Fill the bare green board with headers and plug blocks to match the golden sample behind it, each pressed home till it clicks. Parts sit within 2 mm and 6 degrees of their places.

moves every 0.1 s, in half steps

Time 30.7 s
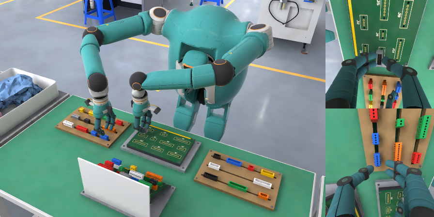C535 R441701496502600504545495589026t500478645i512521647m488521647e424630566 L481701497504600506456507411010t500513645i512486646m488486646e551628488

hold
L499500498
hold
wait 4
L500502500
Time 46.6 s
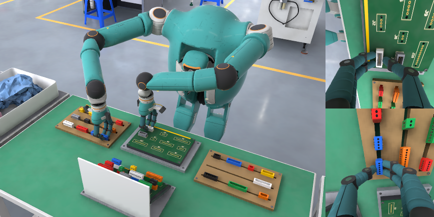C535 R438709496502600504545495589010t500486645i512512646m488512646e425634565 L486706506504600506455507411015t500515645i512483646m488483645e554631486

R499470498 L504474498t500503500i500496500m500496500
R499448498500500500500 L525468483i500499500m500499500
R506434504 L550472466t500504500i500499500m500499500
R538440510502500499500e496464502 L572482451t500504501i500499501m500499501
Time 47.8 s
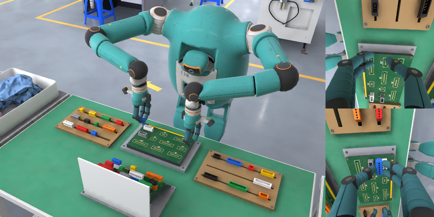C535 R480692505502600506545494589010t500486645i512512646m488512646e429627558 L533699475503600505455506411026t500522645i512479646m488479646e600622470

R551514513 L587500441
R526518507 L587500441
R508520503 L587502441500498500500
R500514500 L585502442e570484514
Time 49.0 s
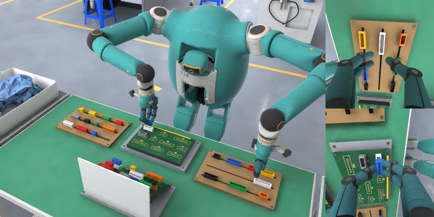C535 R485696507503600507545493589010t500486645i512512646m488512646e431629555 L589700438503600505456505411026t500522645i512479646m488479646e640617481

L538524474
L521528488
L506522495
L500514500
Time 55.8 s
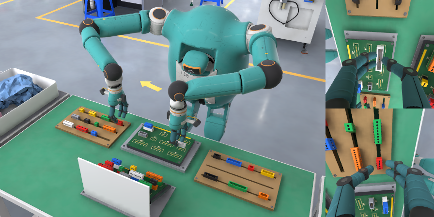C535 R451704521502600504545496589026t500478645i512521646m488521646e417627583 L514692469504600506456507411010t500513645i512486646m488486646e587620471

L407502542
R500500500 L405500543
L405500543
L406502540500500500500
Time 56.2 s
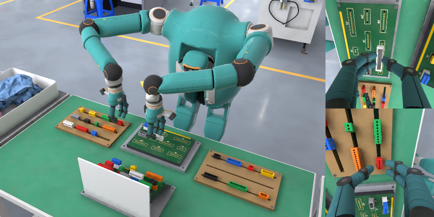C535 R451704521502600504545496589026t500478645i512521646m488521646e417627583 L492692478504600506456507411010t500513645i512486646m488486646e566622478

L413508537
L425518533
L451532522
L479544511
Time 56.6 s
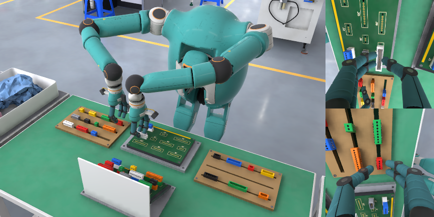C535 R451704521502600504545496589026t500478645i512521646m488521646e417627583 L479698484504600506456507411010t500513645i512486646m488486646e550626489

L495540503
L499526498
L499514498
hold
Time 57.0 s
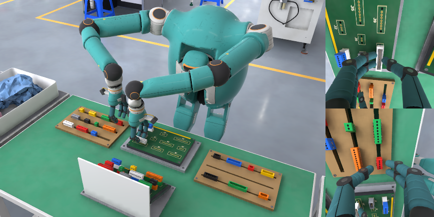C535 R451704521502600504545496589026t500478645i512521646m488521646e417627583 L478703484504600506456507411010t500513645i512486646m488486646e548630490

hold
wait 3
L501502502
hold
Lt500486494i500513495m500512495
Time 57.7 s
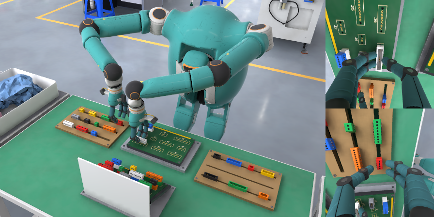C535 R451704521502600504545496589026t500478645i512521646m488521646e417627583 L478703484504600506456507411010t500513645i512486646m488486646e549630490

hold
hold
hold
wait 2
R500502500 L501500502
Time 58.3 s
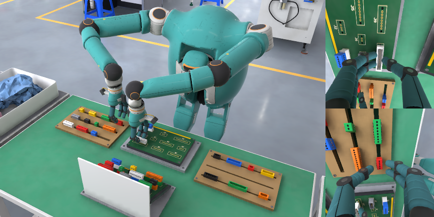C535 R451704521502600504545496589026t500478645i512521646m488521646e417627583 L478703484504600506456507411010t500513645i512487646m488486646e549630490

R498504501 L501502502500498500500
R498508501 L500506500500496500500
R500510500 L500510500
R500510500 L500512500
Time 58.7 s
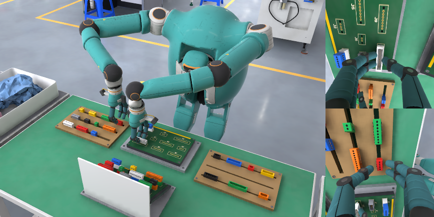C535 R451706521502600504545496589026t500478645i512521646m488521646e417628583 L478704485504600506457507410010t500513645i512487646m488486646e549631490

R500510500 L500512500
R500510500 L500510500
R500510500
R500508500
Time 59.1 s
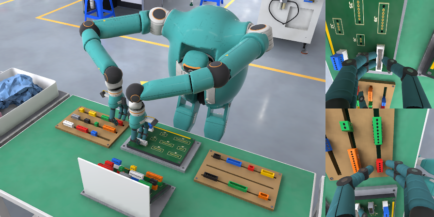C535 R451708521502600504545496589026t500478645i512521646m488521646e417629582 L478706485504600506457507410010t500513645i512487646m488486646e548632490

R500510500
hold
hold
hold
Rt500504500i500496500m500496500 L500508500
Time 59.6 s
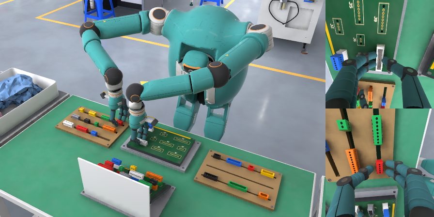C535 R451709521502600504545496589026t500478645i512521646m488521646e417630582 L478706485504600506457507410010t500513645i512487646m488486646e548632490

L500514500
R500502500i500496500m500496500 L500516500
Rt500504500i500496500m500496500 L500520500
Rt500504500i500496500m500496500 L500520500
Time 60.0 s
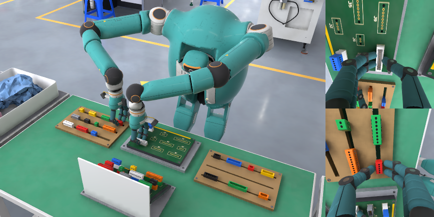C535 R452709521502600504545496589018t500482645i512517646m488517646e417630582 L478706485503600506457507410009t500513645i512487646m488486645e548632491

Rt500504500i500496500m500496500 L500520500
Rt500504500i500496500m500496500
Rt500499500i500496500m500495500
Rt500503499i500498499m500498499
Rt500509496i500494497m500494497
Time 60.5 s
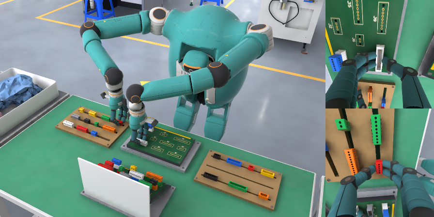C535 R452709521502600504545496589012t500483646i512513647m488513647e417630582 L478706484503600506457507410009t500512644i512486646m488486645e548632491

R496500497t500516493i500490496m500491496
Rt500516493i500490496m500490496
Ri500489496m500489496 L501514502t500493497i500507498m500506498
L501506502t500501500i500501500m500501500
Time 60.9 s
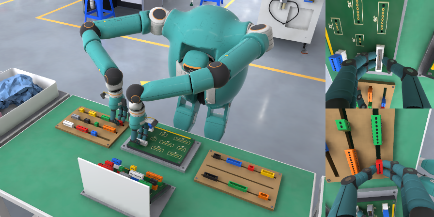C535 R451709521502600504545496589010t500486645i512513646m488513646e417630582 L478706484503600506457507410010t500513644i512486646m488486645e548632490

L501502502t500501500i500498500m500498500
Lt500502500i500497500m500497500
R500492500 L500494500t500503500i500496500m500496500
R500478500 L500478500t500506500i500495500m500495500
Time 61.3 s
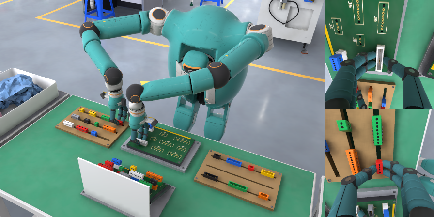C535 R451709521502600504545496589010t500486645i512513646m488513646e417630582 L479706485504600506457507410015t500516645i512484646m488483645e549632490

R500458500 L510460497t500506501m500497501
R502434499502500499500 L528448493m500498501
R519430484 L555452484m500499501
R545448460e517482449 L582474477
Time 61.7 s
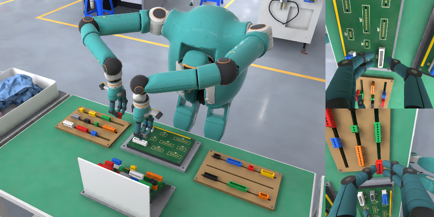C535 R453696520502600504545496589010t500486645i512513646m488513646e417624582 L485695483503600505457506410025t500521645i512480646m488480646e556625484

R566470440504500498500e530496420 L599494471
R580486431 L606500467
R580500431 L606504470
R573502437 L602502472e598484472
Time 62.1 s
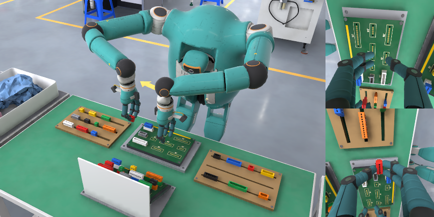C535 R469692506503600506545494589010t500486645i512513646m488513646e425625563 L507695476503600505457506410025t500522646i512480646m488479647e578622474

R561508447500500500500 L603500469500502500500
R544520463 L604500471
R527528478 L604502471
R512526492502500499500 L603500469
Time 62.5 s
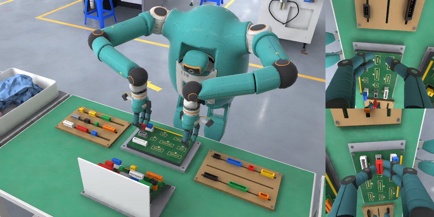C535 R479695497503600506545493589010t500486645i512513646m488513646e433629552 L531695470503600505457506410025t500522646i512480646m488479647e601619470

R502518499 L601502470
L601502470
L604502471
L604500471
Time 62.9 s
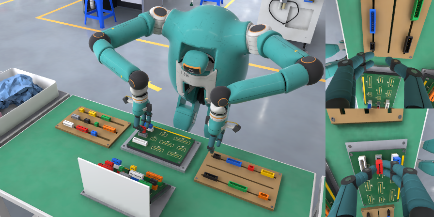C535 R479697497503600507545492589010t500486645i512513646m488513646e434630552 L553695463503600505457506410025t500522646i512480646m488479647e622617473

L604500471e582480531
L603500469499502498500e577480533
L598504472497502499500e571484536
L593512472
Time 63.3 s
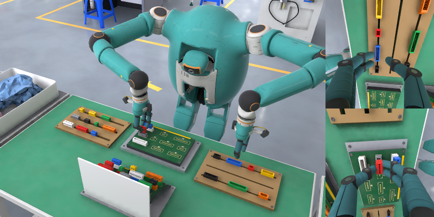C535 R479698497503600507545492589010t500486645i512513646m488513646e434631552 L576695457503600504456505410025t500522646i512480646m488479647e640613481

L573522477500500500500
L541542488
L518546496
L502534499
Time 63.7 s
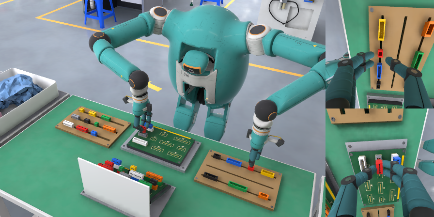C535 R479697497503600507545492589010t500486645i512513646m488513646e434630552 L587702454503600505456506411025t500522646i512480646m488479647e645615484

L497520499
hold
hold
L500500500
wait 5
R500502500 L500502500
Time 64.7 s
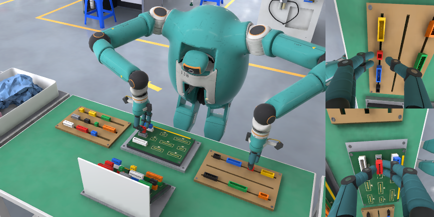C535 R479697497503600507545493589010t500486645i512513646m488513646e434630552 L587705454503600504456505410025t500522646i512480646m488479647e645616483

R501504502498500501500 L500504500
R501506502 L500508500
R499508503 L500510500
R500510500 L500510500
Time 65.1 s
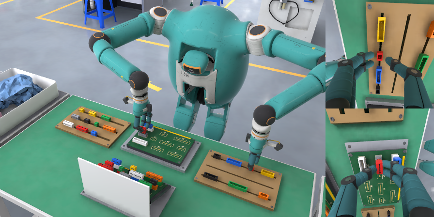C535 R479699497502600506545493589010t500486645i512513646m488513646e433631552 L587706454503600504456505410025t500522646i512480646m488479647e645617483

R500512500 L500510500
R500512500 L501510502
R500510500 L501510502
R500508500 L500510500
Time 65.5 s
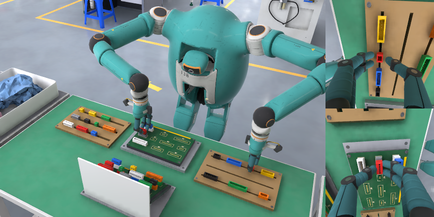C535 R480701497503600506545493589010t500486645i512513646m488513646e434632552 L587708454503600504456505410025t500522646i512480646m488479647e644618483

L500510500
L500506500
hold
hold
R498508501 Lt500495500i500504501m500505500
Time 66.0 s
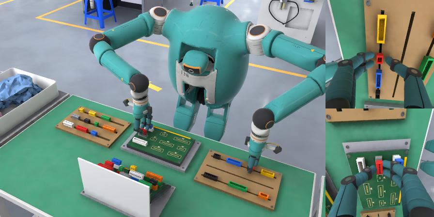C535 R480701497503600506545493589010t500486645i512513646m488513646e434632552 L587710454503600504456505410025t500522646i512480646m488479647e644618483

R498514501 L500500500
R498518501t500513495i500488495m500488495 Lt500495500i500504500m500505500
R499520503 L499502498t500495500i500506500m500505500
R499522503 Lt500495500i500506500m500505500
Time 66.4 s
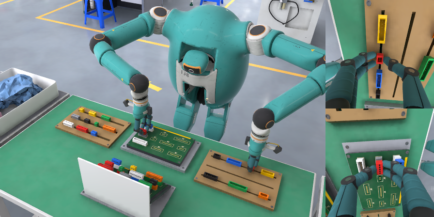C535 R480702497502600506545494589009t500486644i512513646m488513646e434633552 L587710454503600504456505410015t500516646i512484647m488485647e644619483

Rt500514494i500489496m500489496 L499500498t500495500m500505500
Lt500497499i500503499m500503499
Lt500491496i500507497m500507497
Lt500485493i500511495m500511495
Lt500483492i500512495m500512495
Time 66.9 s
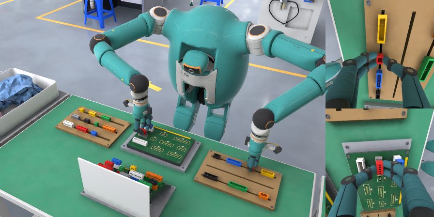C535 R479702497503600506545494589009t500487644i512513645m488513646e434633552 L587710454503600504456505411010t500514646i512487647m488487647e644619482

Lt500483492i500513495m500513495
hold
L498498496
hold
L498498496
hold
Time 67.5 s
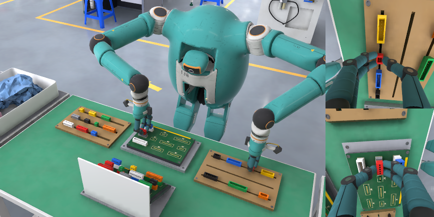C535 R479702497502600506545494589009t500487644i512513645m488513646e434633552 L587710454503600504456505410010t500513645i512487647m488487647e644619482

hold
hold
R501510502t500507497i500494498m500494498 L499486498
R501502502t500501500i500499500m500499500 L499468498
R500502500t500499500i500501500m500501500 L499444498
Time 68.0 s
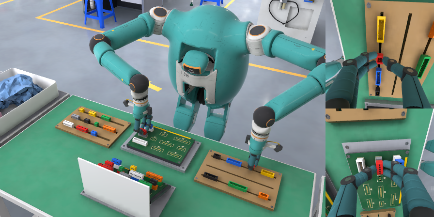C535 R480702497502600506545494589011t500486644i512513646m488513646e434633552 L587706454503600504456505410010t500513645i512487647m488487647e645617483

R500500500t500498500i500503500m500503500 L493428504
R501488502t500497500i500504500m500504500 L462436514e487472496
R495476503t500497500e496478504 L429458529
R467470505t500498500 L410480536502500499500
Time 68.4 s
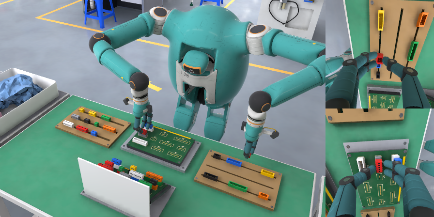C535 R479699497502600506545494589018t500483644i512517646m488517646e433631553 L579693457503600504456505410010t500513645i512487647m488487647e642612482

R438470511t500498500i500502500m500502500 L405494538
R414484516t500497500i500502500m500502500 L403502539502500499500
R399494517t500497501i500502501m500502501 L402500537
R394502520498500501500i500502501 L402500537
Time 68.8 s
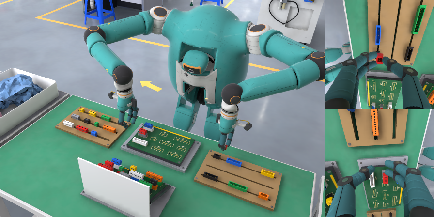C535 R462694500503600506545493589023t500480645i512519646m488519646e426627562 L557692465503600505456506410010t500513645i512487647m488487647e626615475

R393504522 L403502539
R392502520t500499500m500501500e475488548 L403502539e408508481
R394502520e481488543 L403502539e405506489
R395500519e484492539 L405502538502500499500e406510495
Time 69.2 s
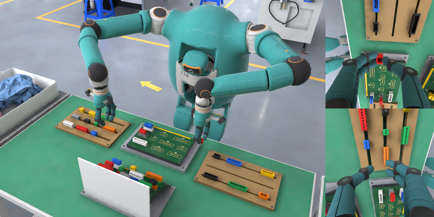C535 R438695505502600505545494589025t500478645i512520647m488521647e420625573 L536692474504600505456506410010t500513645i512487647m488487647e606617471

R395500519498500501500e487494533 L404500537e404510501
R400510519 L405504538e405512507
R410514516 L403500539e406510513
R441528512 L403500539501500502500e405508520
